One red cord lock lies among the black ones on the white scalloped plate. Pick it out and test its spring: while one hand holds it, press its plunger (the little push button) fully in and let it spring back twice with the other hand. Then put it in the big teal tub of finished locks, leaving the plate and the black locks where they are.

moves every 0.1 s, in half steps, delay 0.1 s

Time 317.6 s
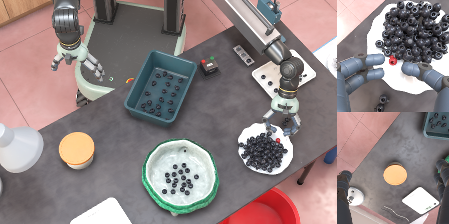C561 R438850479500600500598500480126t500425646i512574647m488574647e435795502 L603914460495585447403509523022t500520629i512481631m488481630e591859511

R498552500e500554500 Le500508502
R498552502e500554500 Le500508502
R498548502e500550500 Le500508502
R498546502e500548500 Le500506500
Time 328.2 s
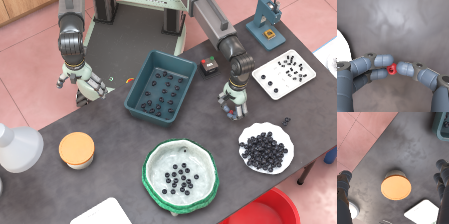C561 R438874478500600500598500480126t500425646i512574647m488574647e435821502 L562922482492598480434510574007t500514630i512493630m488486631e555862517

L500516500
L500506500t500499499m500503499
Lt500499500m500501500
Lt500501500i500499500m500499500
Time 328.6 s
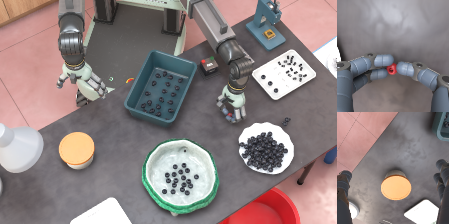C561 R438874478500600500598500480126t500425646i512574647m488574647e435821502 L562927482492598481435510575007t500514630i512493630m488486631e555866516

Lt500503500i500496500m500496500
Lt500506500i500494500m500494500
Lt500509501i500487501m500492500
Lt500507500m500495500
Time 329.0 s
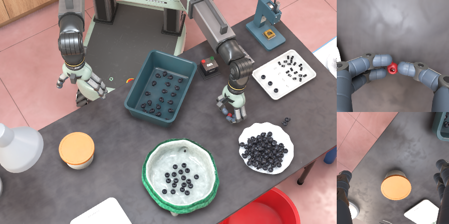C561 R438874478500600500598500480126t500425646i512574647m488574647e435821502 L562927482492598481435510575013t500516630i512490630m488483631e555866516

Li500491501
Li500496500
hold
hold
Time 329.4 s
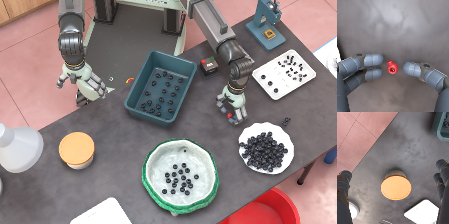C561 R438874478500600500598500480126t500425646i512574647m488574647e435821502 L562927482492598481435510575028t500523630i512479631m488478631e555866516

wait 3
L500482502500496500500
L500470502502492500500
L500472502506482501500
L500484500510472502500
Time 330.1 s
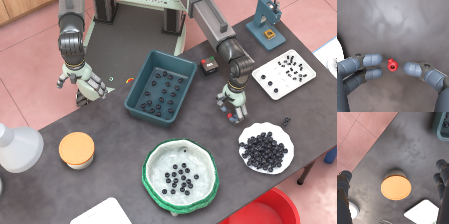C561 R438874478500600500598500480126t500425646i512574647m488574647e435821502 L562924482493598481432509573028t500523630i512478631m488478631e555864517

L500496500512462502500
L502498500512460502500
L500498502512458502500
L502498502512458500500
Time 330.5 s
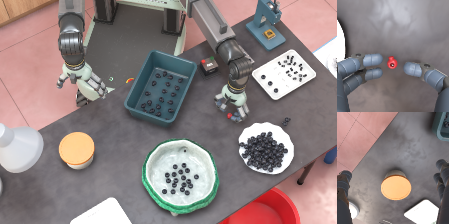C561 R438874478500600500598500480126t500425646i512574647m488574647e435821502 L562923483495599486418503558028t500523630i512478631m488478631e555862514

L500500502512458500500
L500498502512458500500
L500498502510458500500
L502498500511458498500
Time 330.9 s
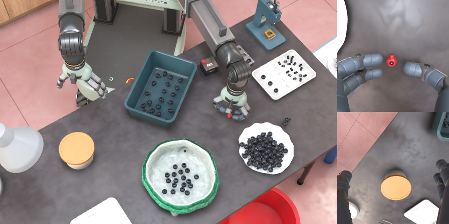C561 R438874478500600500598500480126t500425646i512574647m488574647e435821502 L562923483497600492406500535028t500523630i512478631m488478631e554862511

L502498502511460498500
L502496500511460498500
L500496502509466498500
L500496500507474497500
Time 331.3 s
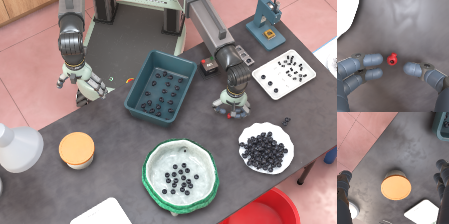C561 R438874478500600500598500480126t500425646i512574647m488574647e435821502 L563923483499600498401499511028t500523630i512478631m488478631e553862508

hold
hold
L500498502500498500500
hold
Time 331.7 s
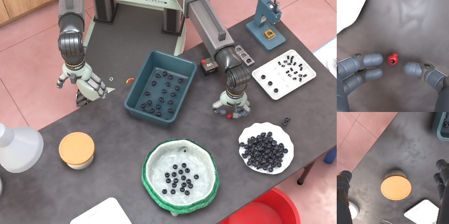C561 R438874478500600500598500480126t500425646i512574647m488574647e435821502 L563923483500600500400500503028t500523630i512478631m488478631e553862506

hold
L500502502500508500500t500498500m500501500
L500508502500516500500t500496499i500502499m500502499
L502516502500520500500t500499500i500501500m500501500
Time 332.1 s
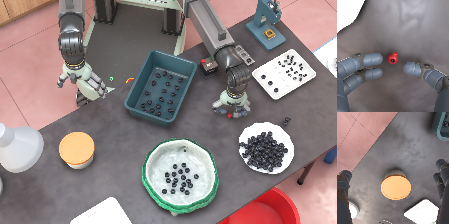C561 R438874478500600500598500480126t500425646i512574647m488574647e435821502 L563923484500600500400500505027t500522630i512478631m488478631e553862506

L502524502498516500500t500498499i500502499m500502499
L502526502498510500500t500496498i500503499m500503498
L500524502t500495497i500504498m500504498
Lt500501501i500500501m500500501
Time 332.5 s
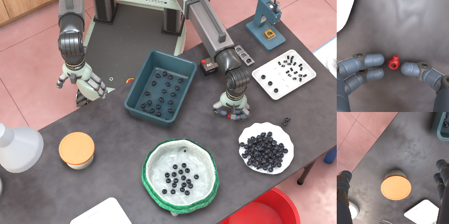C561 R438874478500600500598500480126t500425646i512574647m488574647e435821502 L563928484500600500401500513021t500519628i512481630m488481629e553865507

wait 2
Lt500502501i500498501m500498501
L500500500
hold
Lt500502501m500498501
hold
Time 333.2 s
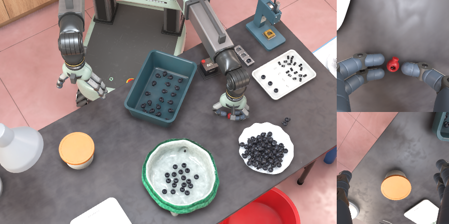C561 R438874478500600500598500480126t500425646i512574647m488574647e435821502 L563929484500600499401500514024t500521629i512480630m488480630e553867507

hold
L498500500t500495501i500504501m500504501
Lt500495500i500505500
Lm500505500
Lt500497500i500505500m500505500
Lt500497500i500505500m500505500
Li500505500m500505500
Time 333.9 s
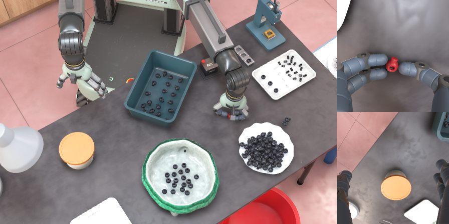C561 R438874478500600500598500480126t500425646i512574647m488574647e435821502 L563929484500600500401500514014t500516629i512485630m488485630e553867507

Lt500502500i500499500m500505500
Li500499500m500505500
Lm500505500
Lt500499500i500501500m500499500
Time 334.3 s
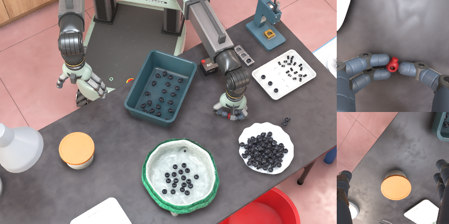C561 R438874478500600500598500480126t500425646i512574647m488574647e435821502 L563929484500600499401500514011t500516629i512487631m488491630e553867507

Lt500496499i500503499m500500499
Lt500494497i500504498m500502498
Lt500494497i500505498
L500500500i500505498m500504498
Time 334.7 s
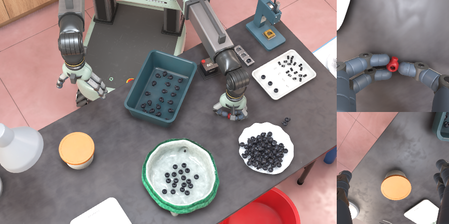C561 R438874478500600500598500480126t500425646i512574647m488574647e435821502 L563929484500600499401500514008t500515629i512487630m488492630e553867507

hold
Lm500503499
Lt500495498i500506498
hold
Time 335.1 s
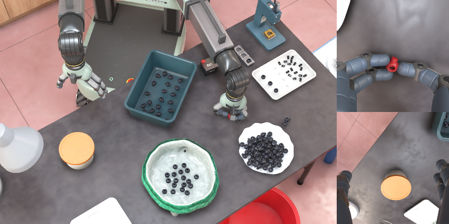C561 R438874478500600500598500480126t500425646i512574647m488574647e435821502 L563929484500600499401500514007t500514628i512488630m488493629e553867507

L498498500t500493497i500507497m500504498
R508500502500508498500 L498490500t500488494i500511495m500508496
R516504501501516494500 L498476502t500484490i500515492m500512493
R530506502502528490500 L495448503500502502500i500516491
